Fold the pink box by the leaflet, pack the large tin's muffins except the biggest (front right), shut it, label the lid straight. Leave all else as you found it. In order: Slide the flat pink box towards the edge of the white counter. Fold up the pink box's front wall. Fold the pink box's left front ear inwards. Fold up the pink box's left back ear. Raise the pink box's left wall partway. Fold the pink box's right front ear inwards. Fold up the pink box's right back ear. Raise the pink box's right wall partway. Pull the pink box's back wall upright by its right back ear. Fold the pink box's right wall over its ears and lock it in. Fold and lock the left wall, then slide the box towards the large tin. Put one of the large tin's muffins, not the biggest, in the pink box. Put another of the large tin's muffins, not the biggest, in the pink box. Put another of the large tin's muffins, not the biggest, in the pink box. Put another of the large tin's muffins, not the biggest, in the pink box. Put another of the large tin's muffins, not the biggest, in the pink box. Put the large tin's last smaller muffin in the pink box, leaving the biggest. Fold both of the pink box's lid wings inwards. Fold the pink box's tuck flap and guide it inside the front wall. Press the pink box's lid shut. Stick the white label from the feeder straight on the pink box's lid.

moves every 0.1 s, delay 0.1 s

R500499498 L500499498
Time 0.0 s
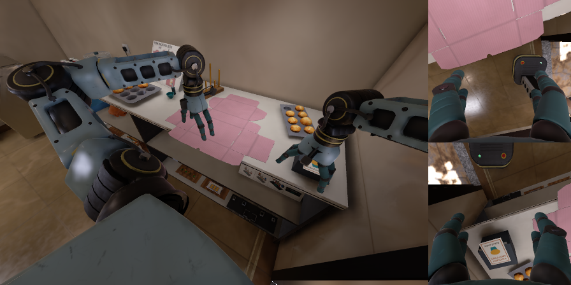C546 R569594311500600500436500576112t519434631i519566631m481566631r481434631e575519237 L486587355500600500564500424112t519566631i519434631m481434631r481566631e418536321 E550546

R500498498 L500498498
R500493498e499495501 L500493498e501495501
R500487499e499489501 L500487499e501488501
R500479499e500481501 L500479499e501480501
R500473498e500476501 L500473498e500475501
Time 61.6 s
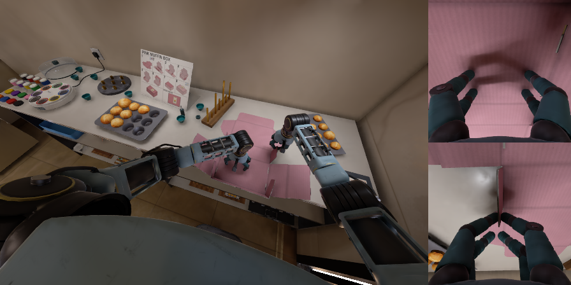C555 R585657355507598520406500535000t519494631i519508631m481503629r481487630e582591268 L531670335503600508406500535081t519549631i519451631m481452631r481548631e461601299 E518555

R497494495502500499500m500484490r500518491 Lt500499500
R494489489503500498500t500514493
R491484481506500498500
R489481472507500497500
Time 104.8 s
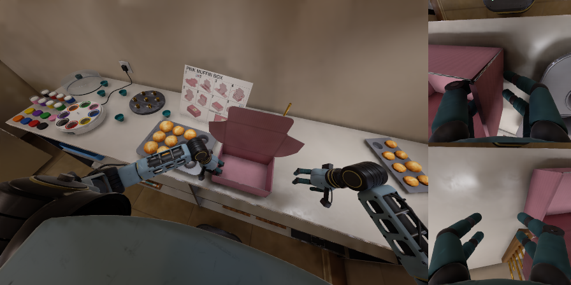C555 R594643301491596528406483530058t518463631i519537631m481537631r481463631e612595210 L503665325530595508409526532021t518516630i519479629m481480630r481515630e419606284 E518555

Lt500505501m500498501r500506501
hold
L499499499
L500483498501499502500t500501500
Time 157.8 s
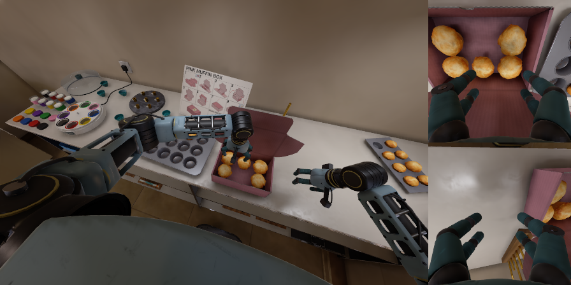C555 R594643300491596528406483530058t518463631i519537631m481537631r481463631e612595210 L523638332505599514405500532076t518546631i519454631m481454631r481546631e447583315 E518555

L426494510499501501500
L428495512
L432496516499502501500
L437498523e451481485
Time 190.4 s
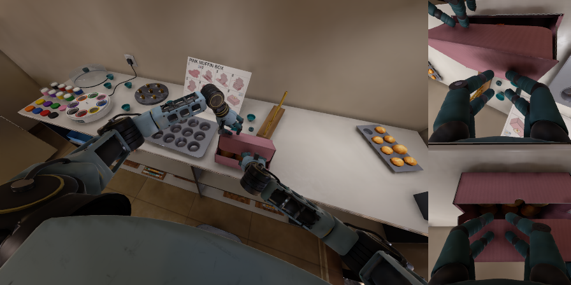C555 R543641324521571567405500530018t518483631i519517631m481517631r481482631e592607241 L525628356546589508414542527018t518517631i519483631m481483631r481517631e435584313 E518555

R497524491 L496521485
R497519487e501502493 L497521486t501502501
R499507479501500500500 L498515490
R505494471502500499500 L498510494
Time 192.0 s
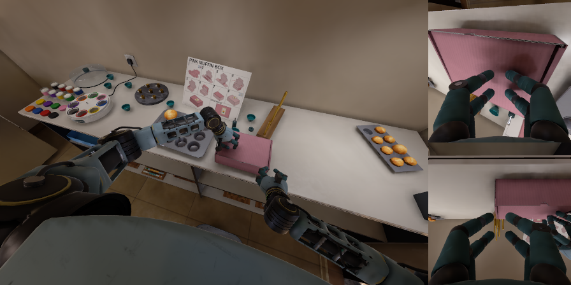C555 R558636305524562575405500530018t518483631i519517631m481518632r481483631e609599222 L523647349546589507414542527018t519517631i519483631m481483631r481517631e432591308 E518555

R545497482506513517500 L500487499
R549497479507515518500 L500485498t499500500
R550496479507515519500 L499485498t500499500
R550496479507515519500 L497485498
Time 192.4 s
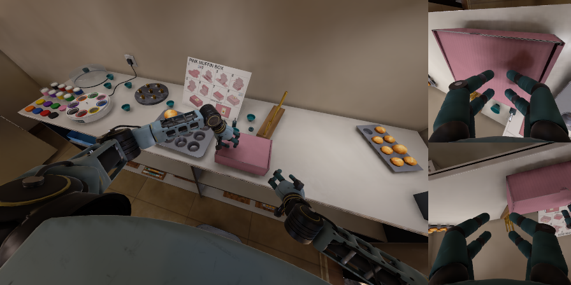C555 R572636300523561576412481543031t518476631i519524631m481524632r481476632e616590213 L523643349546589507414542527019t518519632i519483631m481483631r481517631e431590308 E518555

R549496480507515519500 L492487496499501500500
R549497480507515518500 L488489493498501501500
R549497480507515518500 L483491490498501501500
R550497480507515519500 L479492487497502501500
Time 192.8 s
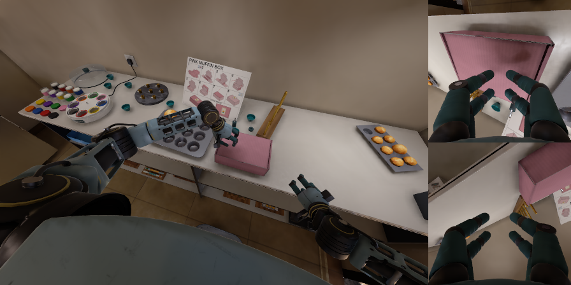C555 R588635294523560577426459554032t518476631i519524631m481525632r481476632e623571203 L521639348545589506414542527018t519518632i519483631m481483631r481517631e429589308 E518555

R550497480507516519500 L477493485496502501500
R550496480506516519500 L476494485496502501500
R549496480506516519500 L476494485496502501500
R550496479506515519500 L475494485496502501500
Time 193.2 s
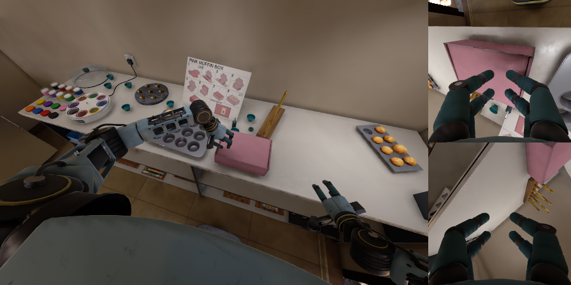C555 R605634288523559577447441561032t518476631i519524631m481525632r481476632e626552200 L514637344544590502414542527018t519518632i519483631m481483631r481517631e422587307 E518555

R550497479507515519500e494465491 L475493485496502501500
R550497479507516519500e493473489 L476493485496503501500
R550497479507516519500 L476493485496503501500
R550497479507516519500 L476494485496502502500
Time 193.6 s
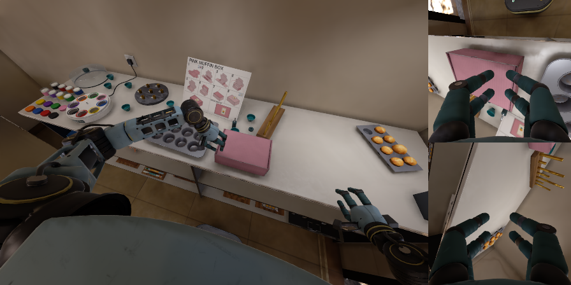C555 R621633282524558578472427563032t518476631i519524631m481525632r481476632e624540197 L506635339544590497414543528018t519518632i519483631m481483631r481517631e415585304 E518555

R550497479507516519500 L476494485496502502500
R550497479506516519500 L476494485496502502500
R550497479506516519500 L476494485496502501500
R547497480506515518500 L477494486497502501500
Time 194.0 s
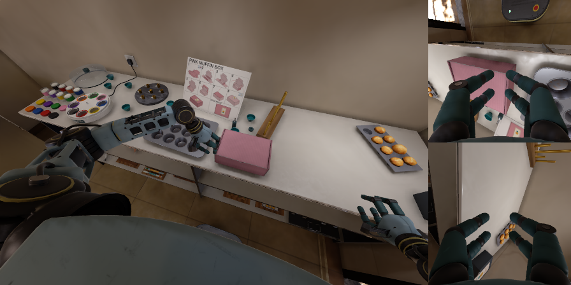C555 R638632275525558578499420560032t518476631i519524631m481525632r481476632e622535194 L498633334542591493414542528018t519518632i519483631m481483631r481517631e409582302 E518555

R533497485505511513500 L483496490
R518498491 L490497494498501500500
R507499496501503503500
hold
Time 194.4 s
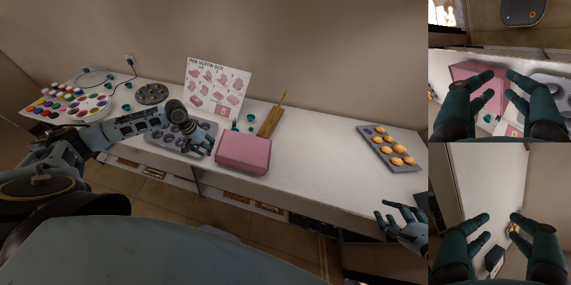C555 R649632271525557578518418555032t518476631i519524631m481525632r481476632e621535191 L493632331541590489414542528018t519518632i519483631m481483631r481517631e404579300 E518555

hold
hold
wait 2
R498498499 L498500498
hold
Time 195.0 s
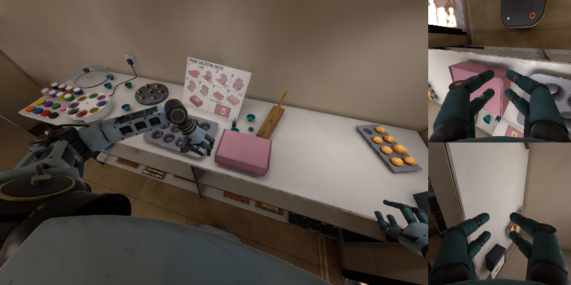C555 R649632271526558578518418555032t518476631i519524631m481525632r481476632e621534191 L493632331541590489414543528018t519518632i519483631m481483631r481517631e404579299 E518555

hold
hold
hold
B500498500
B500492500
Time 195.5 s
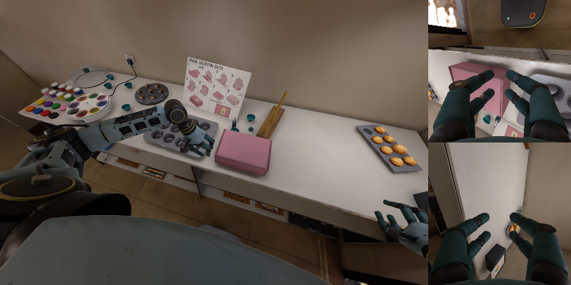C555 R649631271526558578518418555032t518476631i519524631m481525632r481476632e621534191 L493632331541590489414543528018t519518632i519483631m481483631r481517631e404579299 E518555

B499483500
B499474500
B499466500
B498459500
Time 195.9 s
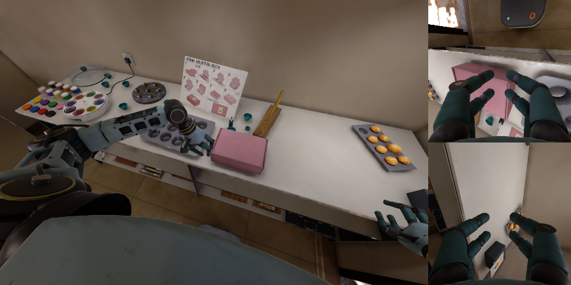C555 R649631271526558578518418555032t518476631i519524631m481525632r481476632e620534191 L494632331542590489414543528018t519518632i519483631m481483631r481517631e403579299 E518555

B498453500
B498448499
B498444499
B497441500
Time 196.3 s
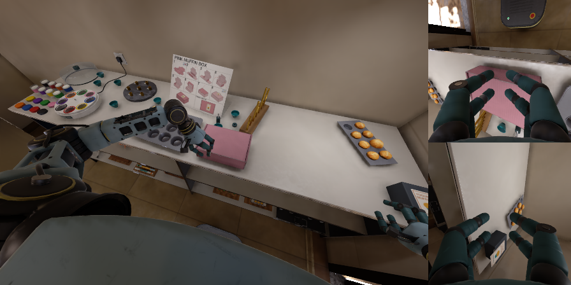C555 R649631271526558578518418555032t518476631i519524631m481525632r481476632e618534192 L493632331541590489414543528018t519518632i519483631m481483631r481517631e401579300 E518555

B497439500
B497439500
B498440500
B498442500
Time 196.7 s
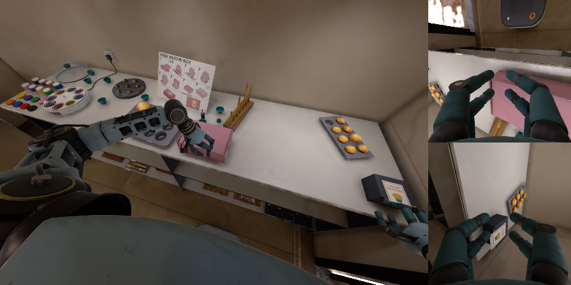C555 R649632271526558578518418555032t518476631i519524631m481525632r481476632e617534192 L493632331541590489414543528018t519518632i519483631m481483631r481517631e400579300 E518555

B498446499
B498451499
B498457500
B498464500
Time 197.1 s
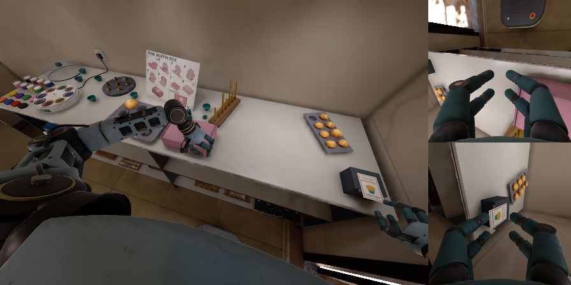C555 R648632271526558578518418555032t518476631i519524631m481525632r481476632e619534191 L492632331541591489414542528018t519518632i519483631m481483631r481517631e402579299 E518555

B499471500
B499479500
B499488500
hold
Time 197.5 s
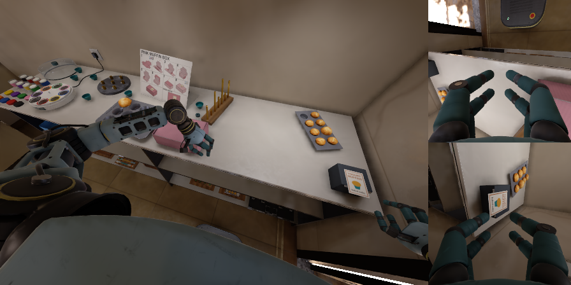C555 R648632271526558578518418555032t518476631i519524631m481525632r481476632e619534192 L492632331541591489414542528018t519518632i519483631m481483631r481517631e401579300 E518555

hold
hold
hold
hold
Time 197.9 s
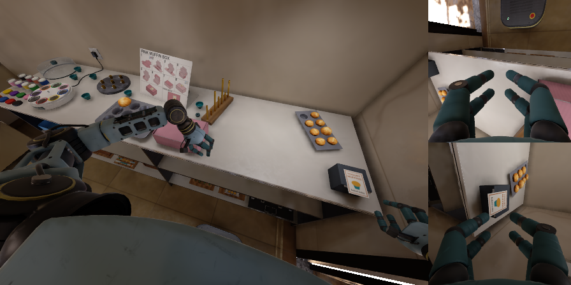C555 R649631271526558578518418555032t518476631i519524631m481525632r481476632e621534191 L493632331541590489414543528018t519518632i519483631m481483631r481517631e404579299 E518555

hold
hold
hold
hold
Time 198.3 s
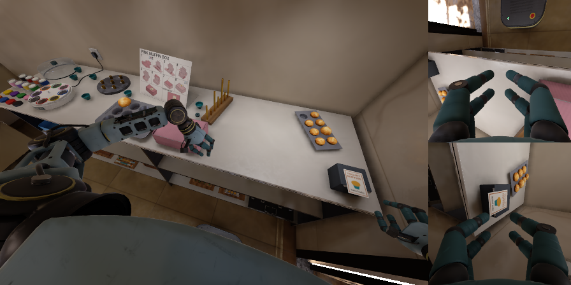C555 R649632271526558578518418555032t518476631i519524631m481525632r481476632e620534191 L493632331541590489414543528018t519518632i519483631m481483631r481517631e403579299 E518555

R500511508
R502524516
R504534522500499500500
R504537524
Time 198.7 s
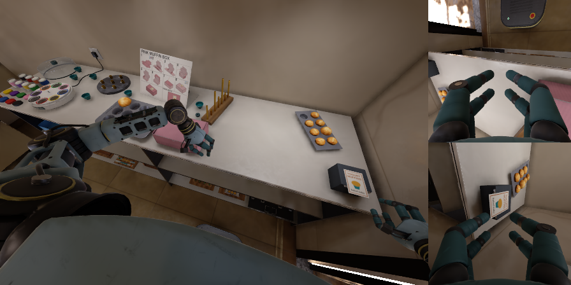C555 R649636274526557578518418555032t518476631i519524631m481525632r481476632e622538192 L493632331541590489414543528018t519518632i519483631m481483631r481517631e404579299 E518555

R504535524
R503531524
R504525522
R504520521
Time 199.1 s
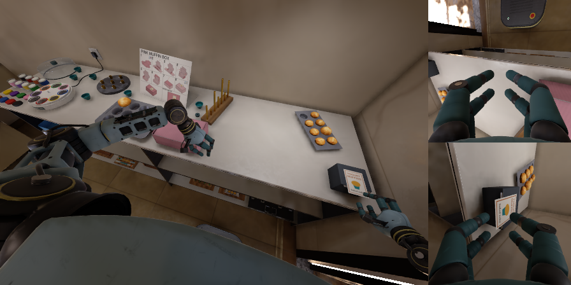C555 R651648283525557578518418555032t518476631i519524631m481525632r481476632e625554199 L493632331541590489414543528018t519518632i519483631m481483631r481517631e403579299 E518555

R505516520
R505514518
R504509513
hold
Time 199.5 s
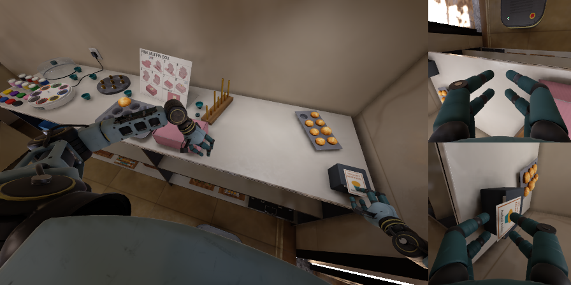C555 R653653289525558578518418555032t518476631i519524631m481525632r481476632e626559202 L493632331541590489414543528018t519518632i519483631m481483631r481517631e403579299 E518555

hold
Rt500505500i500495500m500494500r500506500
hold
Rt500505500i500495500m500494500r500506500
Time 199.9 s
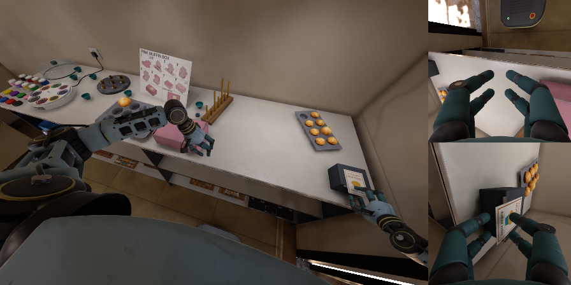C555 R653654290525558578518418555028t518478631i519522631m481522632r481478632e626561203 L493632331541590489414543528018t519518632i519483631m481483631r481517631e403579299 E518555

Rt500505500i500495500m500494500r500506500
Rt500505500i500495500m500494500r500506500
Rt500505500i500495500m500494500r500506500
Rt500505500i500495500m500494500r500506500
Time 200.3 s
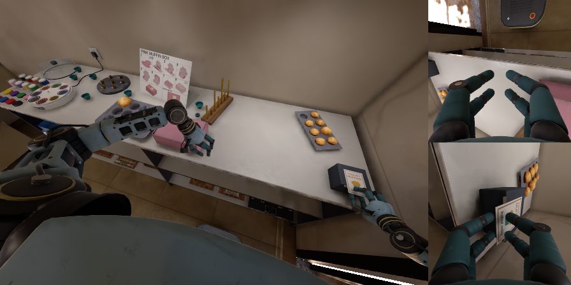C555 R653654290525558578518418555016t518485631i519516631m481515632r481485632e626561203 L493632331541590489414543528018t519518632i519483631m481483631r481517631e403579299 E518555

Rt500505500i500495500m500494500r500506500
Rt500505500i500495500m500494500r500506500
Rt500505500i500495500m500494500r500506500
Rt500505500i500495500m500495499r500505499
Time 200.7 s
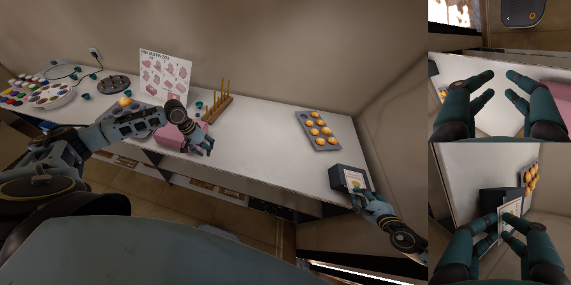C555 R653654290525558578518418555004t518491631i519511631m481509632r481491632e626561203 L493632331541590489414543528018t519518632i519483631m481483631r481517631e403579299 E518555

Rt500505500i500495500m500499499r500501499
Rt500502499i500497499m500494498r500505498
Rt500505497i500493496m500489495r500509496
Ri500492496m500487495r500510496
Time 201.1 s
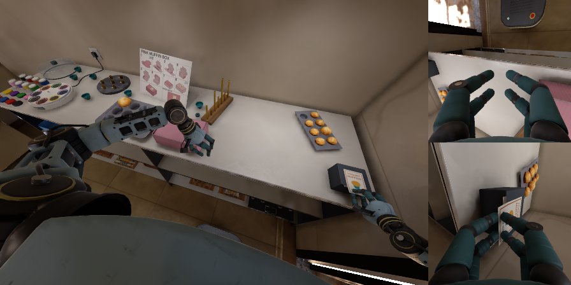C555 R653654290525558578517418555000t518493632i519509632m481509632r481493632e626561203 L493632331541590489414543528018t519518632i519483631m481483631r481517631e404579299 E518555

R499494499t500505497m500488495
R499488499
R499479498
R498472496
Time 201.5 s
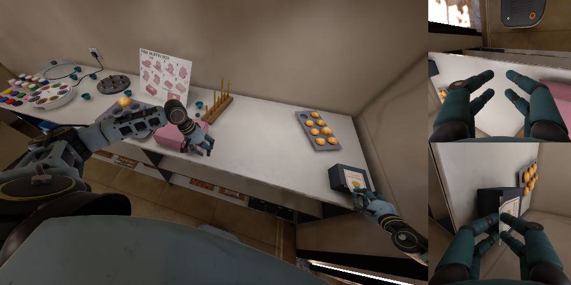C555 R653652290525558578518418555000t518494630i519508631m481507632r481494631e625560202 L493632331541590489414543528018t519518632i519483631m481483631r481517631e403579299 E518555

R497465494m500490496
R497460494502500499500t500503499
R496457490505500498500
R492456488509499497500
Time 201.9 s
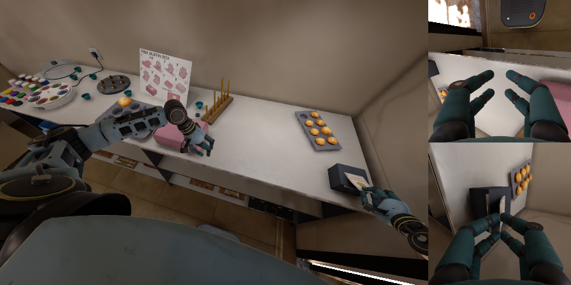C555 R653641289526557578517418554000t518495630i519507631m481507632r481495631e625552199 L493632331541590489414543528018t519518632i519483631m481483631r481517631e403579299 E518555

R482461490510499497500
R470468496509499498500
R454479506506500498500
R442489514504500499500
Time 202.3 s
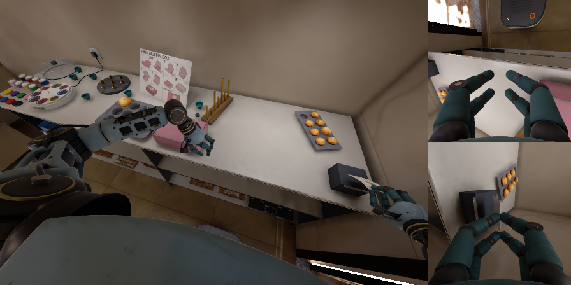C555 R645628287527548584514412546000t518494630i519507631m481507632r481495631e623541194 L493632331541590489414543528018t519518632i519483631m481483631r481517631e403579299 E518555

R435495519
R432498521
R431499522501500500500
R430499522
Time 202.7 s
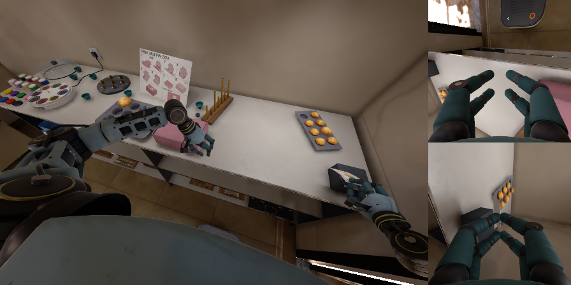C555 R626627293527546584514411544000t518494630i519507631m481507632r481495631e624544195 L493632331541590489414543528018t519518632i519483631m481483631r481517631e404579299 E518555

R430499521
R431498521501499499500
R431499521
R431499522
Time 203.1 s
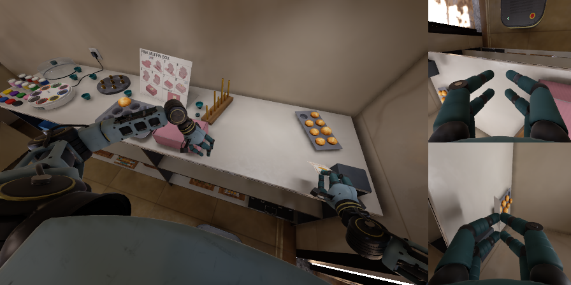C555 R601627301528545585514411543000t518494630i519507631m481507632r481495631e626561203 L493632331541590489414543528018t519518632i519483631m481483631r481517631e404579299 E518555

R431499522501500500500e488563536
R430498522
R430498522
R430498521501499500500
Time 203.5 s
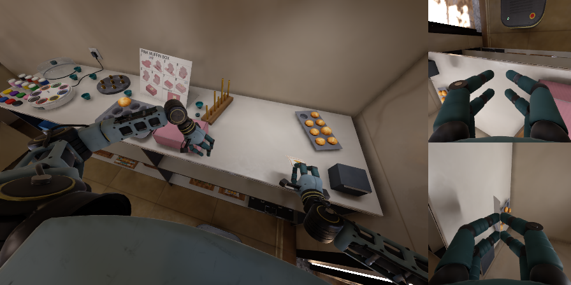C555 R579626308528544585514410542000t518494630i519507631m481507632r481495631e621582215 L493632331541590489414543528018t519518632i519483631m481483631r481517631e404579299 E518555

R431498521501500500500
R431498521501500500500e454549546
R431498522501500500500e449543547
R430498522e445535545
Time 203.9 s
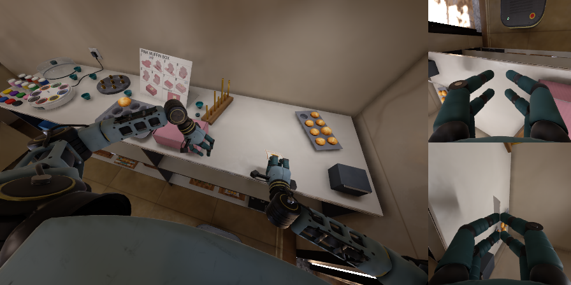C555 R559626315529543585513410541000t518494630i519507631m481507632r481495631e611596226 L493632331541590489414543528018t519518632i519483631m481483631r481517631e404579299 E518555

R430498522501499500500e442530542
R434498520t500503499m500490495e443522538
R452498513501499500500
R473498506
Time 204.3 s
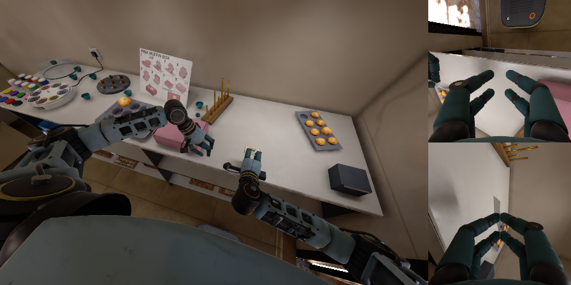C555 R536626323529543586513409541000t518494630i519507631m481507632r481495631e589608242 L493632330541590489414543528018t519518632i519483631m481483631r481517631e404579299 E518555

hold
hold
hold
hold
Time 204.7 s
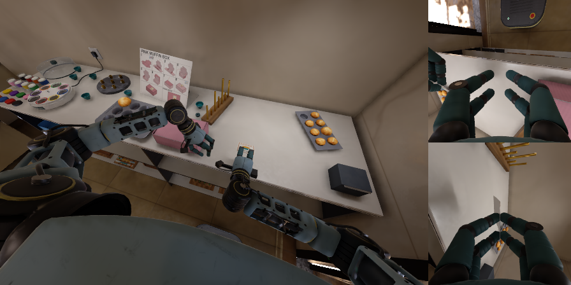C555 R533626323528542586513409540000t518494630i519507631m481507631r481495631e586609243 L493632331541590489414543528018t519518632i519483631m481483631r481517631e404579299 E518555

hold
hold
R502500499
Ri500493496
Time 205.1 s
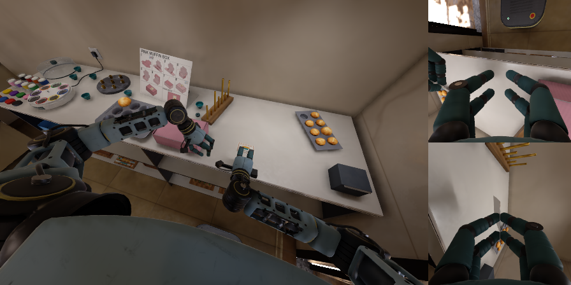C555 R533626323528542586513409540000t518494630i519507631m481507631r481495631e587609243 L493632331541590489414543528018t519518632i519483631m481483631r481517631e404579299 E518555

hold
R502500498
hold
hold
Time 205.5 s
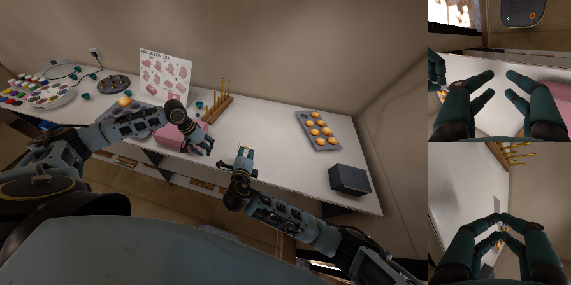C555 R534626323528542586513409540000t518494630i519507630m481507631r481495631e587609243 L493632331541590489414543528018t519518632i519483631m481483631r481517631e404579299 E518555

hold
B500502500
B501508500
B502516500
B503525500
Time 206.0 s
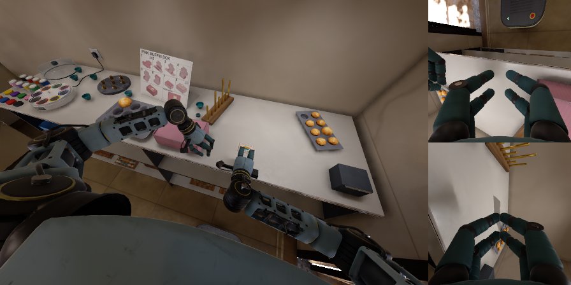C555 R533626324528542586513409540000t518494630i519507630m481507631r481495631e585609244 L493632331541591489414542528018t519518632i519483631m481483631r481517631e402579300 E518555

R496500501 B503533500
B504541500
B505547500
B506552500
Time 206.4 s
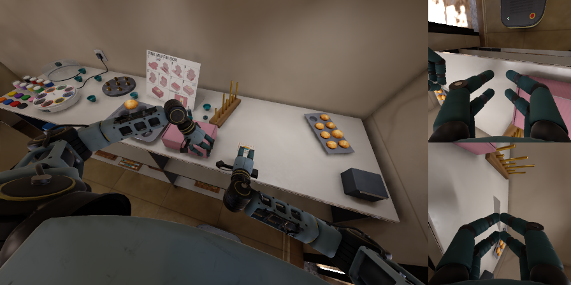C555 R533626323528542586513409540000t518494630i519507630m481507631r481495631e589609242 L493632331541590489414543528018t519518632i519483631m481483631r481517631e406579298 E518555

B506556501
B506559501
B506560500
B507561500
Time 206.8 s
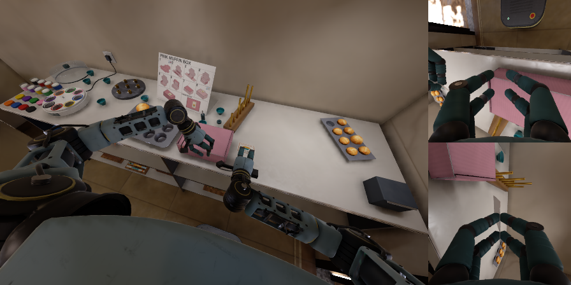C555 R533626323528542586513409540000t518494630i519507630m481507631r481495631e590609241 L493632331541590489414543528018t519518632i519483631m481483631r481517631e407579297 E518555

B507560500
B506558500
B505555500
B505550500
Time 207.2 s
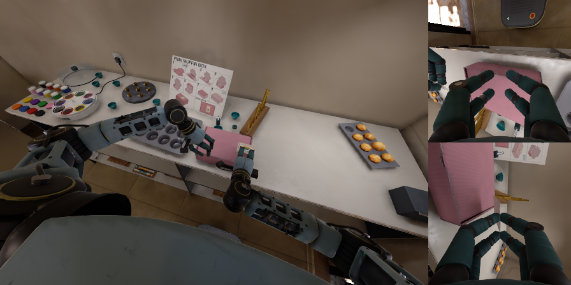C555 R534626323528542586513409540000t518494630i519507630m481507631r481495631e590609241 L493632330541590489414543528018t519518632i519483631m481483631r481517631e407579297 E518555

B505544500
B504538501
B503531501
B503523500
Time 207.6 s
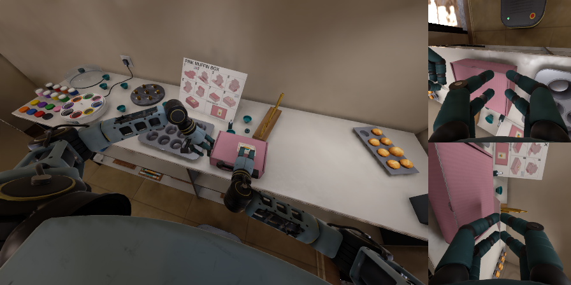C555 R534626323528542586513409540000t518494630i519507630m481507631r481495631e590609241 L494632330541590489414543528018t519518632i519483631m481483631r481517631e407579298 E518555

B502514500
hold
hold
hold
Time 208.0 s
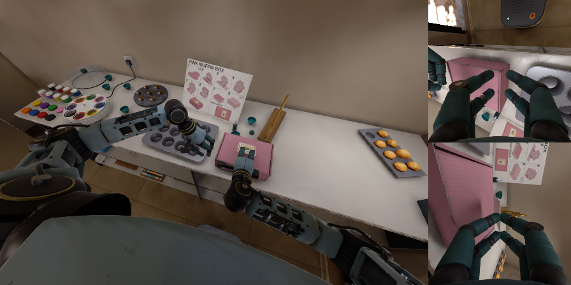C555 R534626323528542586513409540000t518494630i519507630m481507631r481495631e588609242 L494632330541590489414543528018t519518632i519483631m481483631r481517631e405579298 E518555

hold
hold
hold
hold
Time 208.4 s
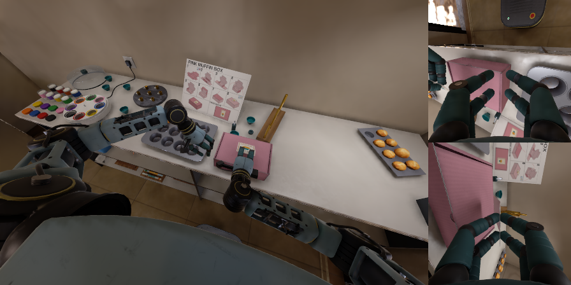C555 R534626323528542586513409540000t518494630i519507630m481507631r481495631e587609243 L493632331541590489414543528018t519518632i519483631m481483631r481517631e404579299 E518555

hold
hold
R503501504 L516501510499500497500
R504503509 L529504523498500495500
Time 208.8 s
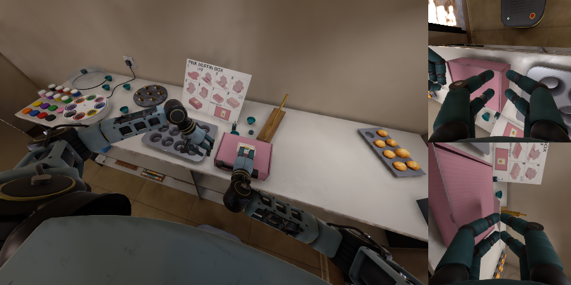C555 R534626323528542586513409540000t518494630i519507630m481507631r481495631e587609243 L493632331541590489414543528018t519518632i519483631m481483631r481517631e404579299 E518555

R506504514 L541506532498500493500
R508505516 L545507536498500492500
R508505516 L547507536498500491500
R507505514 L547506535498500491500
